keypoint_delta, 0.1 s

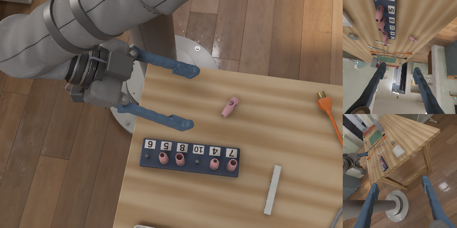R -437 510 92, 74 66 -15, -48 36 -80, 124. L -11 553 212, 84 54 -10, 13 -1 99, 79. Camera 734, -6 95 31, 100 6 0

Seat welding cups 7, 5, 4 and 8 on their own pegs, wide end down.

done
